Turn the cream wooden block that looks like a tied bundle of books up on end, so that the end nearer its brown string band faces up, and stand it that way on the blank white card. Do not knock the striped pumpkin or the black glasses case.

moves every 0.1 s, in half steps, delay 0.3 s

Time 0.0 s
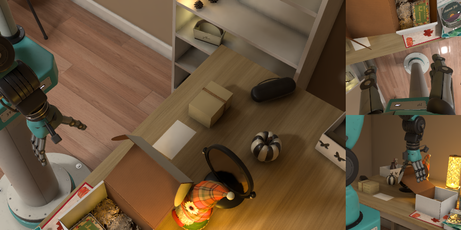C555 R435730393522598498423516438106t500436622i519562623m500562623r481562623

hold
R500494508499498501500
R505486521497494503500
R510476539496490504500
R514466556495484506500
R521462571492476509500
R532462581492470509500
R543468583490466507500
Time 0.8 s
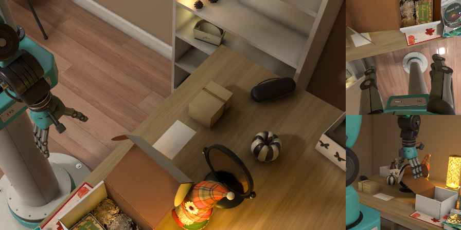C555 R436726399520598497426512433106t500436622i519562623m500562623r481562623

R549474577490466507500
R557484571489464509500
R561490567489464509500
R566498564490464507500
R569504561490466507500
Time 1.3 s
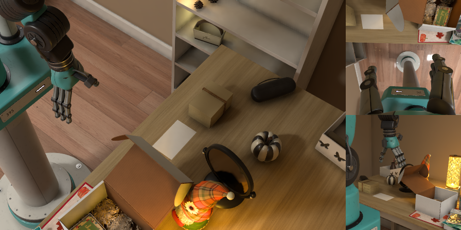C555 R446718419514599493448501415106t500436622i519562623m500562623r481562623

R575508558490464507500
R577512555489464506500
R580516555488466508500
R583520554488466508500
R584526550489464506500
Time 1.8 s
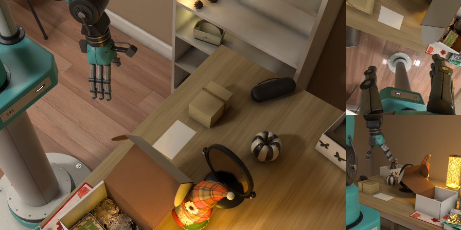C555 R464718435510599487479489403106t500436622i519562623m500562623r481562623

R587530547489464506500
R591536546488466508500
R593540544489466506500
R588542540490466505500
R588546537490466505500
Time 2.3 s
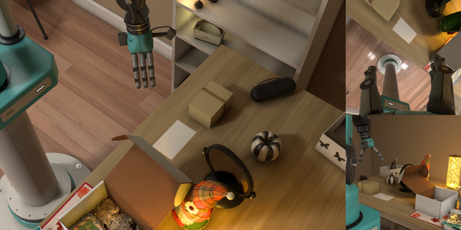C555 R487725448508597479512478403106t500436622i519562623m500562623r481562623

R588552534490466505500
R588556532490464505500
R583560528490466505500
R580566525490466505500
R574576517492468506500
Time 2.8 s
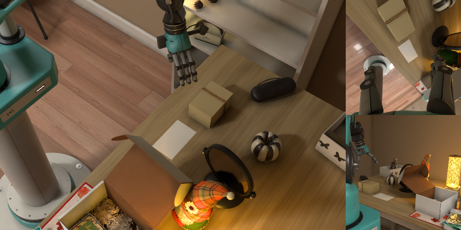C555 R510737458510596473542471414106t500436622i519562623m500562623r481562623

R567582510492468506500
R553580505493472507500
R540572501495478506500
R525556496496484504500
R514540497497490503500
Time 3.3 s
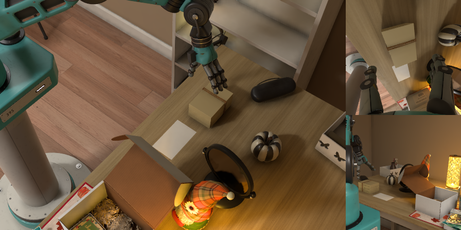C555 R530756463513594469567468433106t500436622i519562623m500562623r481562623

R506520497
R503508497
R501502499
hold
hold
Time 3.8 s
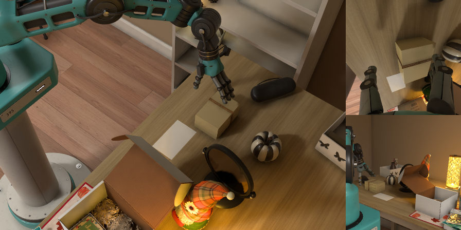C555 R535767462513594468575469441106t500436622i519562623m500562623r481562623

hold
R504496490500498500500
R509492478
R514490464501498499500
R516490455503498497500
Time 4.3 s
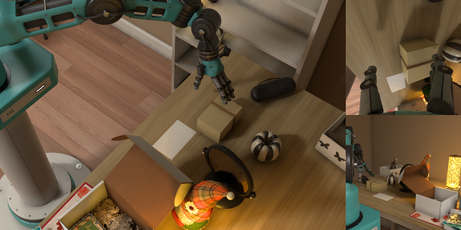C555 R535767462513594468575469441106t500436622i519562623m500562623r481562623

R518494451
R515502457503498497500
R511510470
R508508483
R504508496
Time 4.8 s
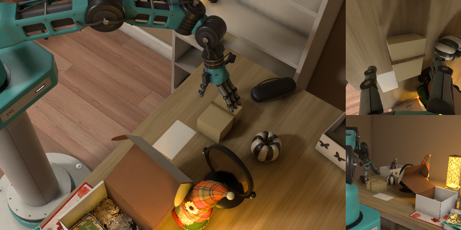C555 R539766452515594470575469442106t500436622i519562623m500562623r481562623

hold
R500500500
hold
R500502500
R503512497
R503526494
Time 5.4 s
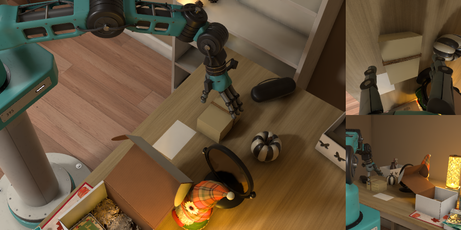C555 R540767449516594470575469442106t500436622i519562623m500562623r481562623

R504536490
R507540490501500499500
R505538491
R504532493
R503522494500502500500
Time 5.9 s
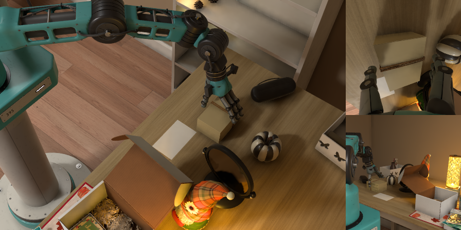C555 R541773447516594470575469442106t500436622i519562623m500562623r481562623

R501514496
hold
R501502499
hold
hold
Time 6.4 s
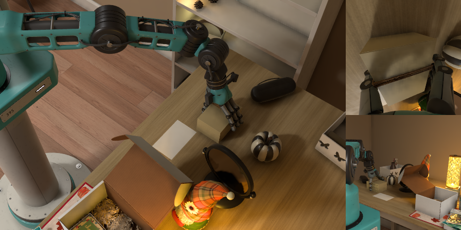C555 R542779446516594471575469441106t500436622i519562623m500562623r481562623

Ri500499500m500499500r500499500
Ri500495500m500495500r500495500
Ri500492500m500492500r500492500
Ri500490500m500490500r500490500
Ri500489499m500489499r500489499
Ri500489500m500489500r500489500
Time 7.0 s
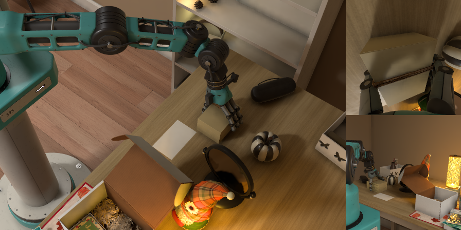C555 R542779446516594471575469441106t500436622i519559624m500559624r481559624

Ri500489500m500489500r500489500
Rt500508503i500498501m500499501r500499501
Rt500525506i500493501m500493501r500492501
Rt500542506i500486501m500486501r500485501
Rt500542503i500480500m500480500r500479500
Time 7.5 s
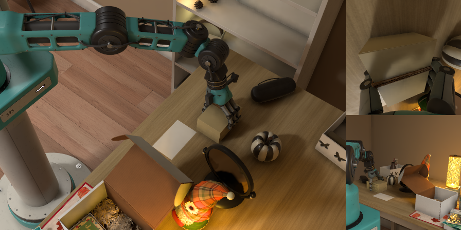C555 R542779446516594471575469441094t500436622i519544623m500545623r481545623

Rt500540500i500478499m500477499r500477499
Rt500539499r500476499
hold
Rr500477499
hold
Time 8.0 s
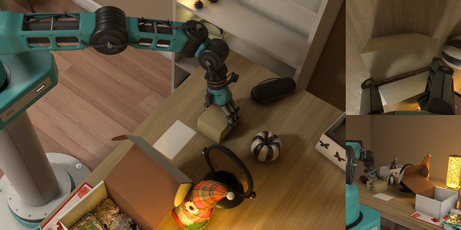C555 R542779446516594471575469441085t500445625i519544623m500544624r481545624

R499494501
R499486501498500496500
R497472500498504490500
R494460497498508487500
R487450496499514480500
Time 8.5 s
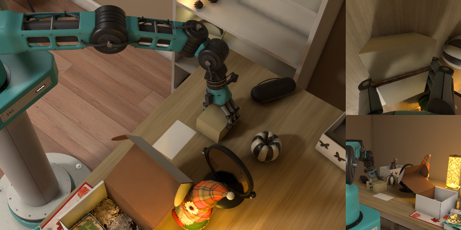C555 R541779446516594471575469441084t500444624i519543623m500543624r481544624

R481450494500520473500
R477456493502524472500
R476466494502524472500
R476474494502524472500
R476478494502526472500
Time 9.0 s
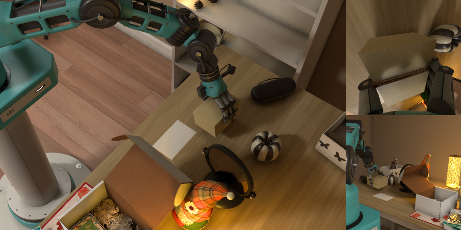C555 R539768445529590467560456433084t500444624i519542623m500543624r481544624

R476482491499526472500
R476484494499526472500
R476486494500526470500
R474488493502526472500
R474490493502526472500
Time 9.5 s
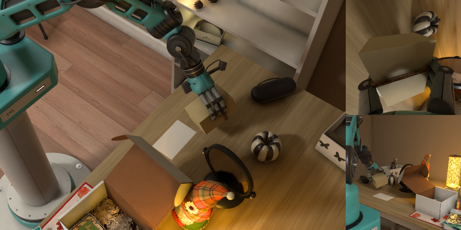C555 R532762442543581459530445422084t500444623i519542623m500543624r481543624

R474492493500524470500
R473494491500524470500t500539501i500481500m500480499r500479499
R471496493500524470500
R473498494500524470500
R473498491500524470500
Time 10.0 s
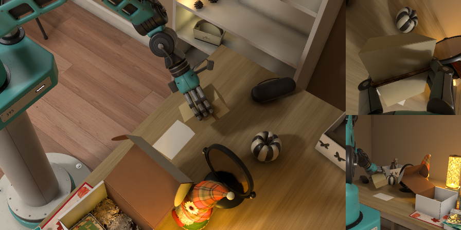C555 R526759440553568449496442419084t500444623i519542623m500543624r481543624

R473498491500524470500
R473500491500524470500
R473504494501524469500
R474504493500524467500
R474508493500522467500
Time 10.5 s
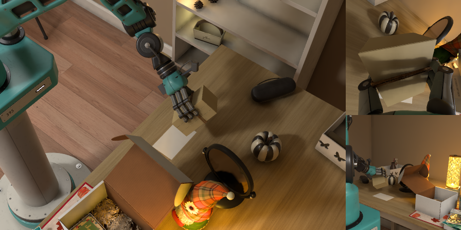C555 R519758438557553437464448423084t500444623i519542624m500543624r481543624

R474508490500522467500
R476510491500522467500
R477512493500522467500
R479514494500522467500
R479516494500520467500
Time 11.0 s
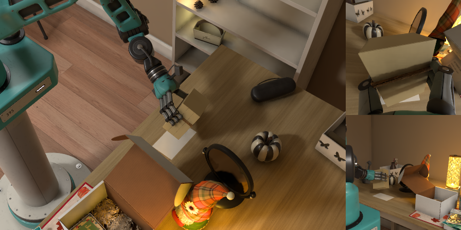C555 R512760435556537426435463433084t500444623i519542624m500543624r481543624

R480520492500520467500
R483522492500520467500t500538501
R486524495500518473500
R490524496499514477500
R493522499499510483500
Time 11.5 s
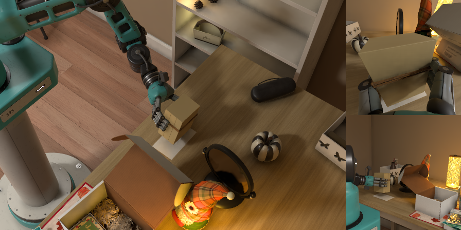C555 R506764433550521416416486447084t500444623i519542624m500543624r481543624

R494520500500506489500
R496510502
hold
hold
hold
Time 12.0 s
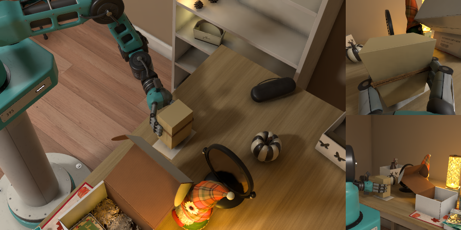C555 R504769433544513411410500456084t500444623i519542624m500543624r481543624

R501500499
R501504496
R501506496
R501506496499500499500
R501506496
R503506494499502501500
R501504496
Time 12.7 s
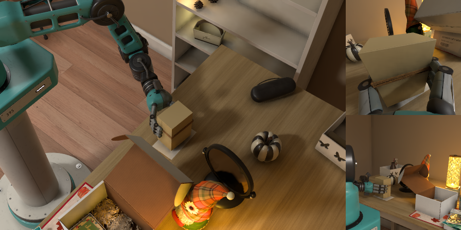C555 R504770432544513411410500456084t500444623i519542624m500543624r481543624

R500506497
R500506500
R500506500t500537501
R500498500
hold
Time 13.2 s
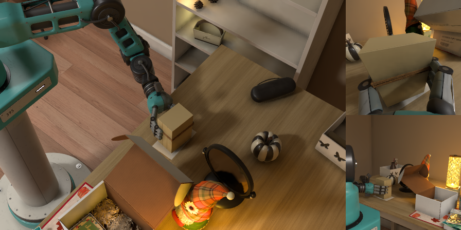C555 R504772431543512411410499457084t500444623i519542624m500543624r481543624

hold
hold
hold
hold
R500500500t500520503i500490500m500489500r500489500
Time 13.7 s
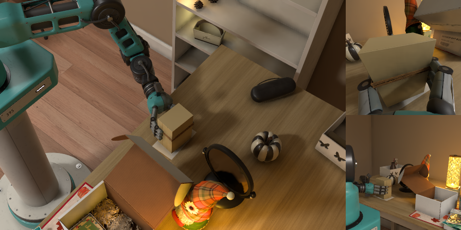C555 R504772431543512411410499457084t500443623i519542624m500542624r481543624

Rt500502500i500499500m500499500r500499500
Rt500499500i500501500m500501500r500501500
hold
Ri500501500m500501500r500501500
Rt500500501i500501500m500501500r500501500
Rt500497500i500505500m500505500r500505500
Rt500495499i500513500m500512500r500511500
Rt500493498i500515500m500513500r500513500
Ri500511500m500513500r500512500
Ri500508499m500509499r500509499
hold
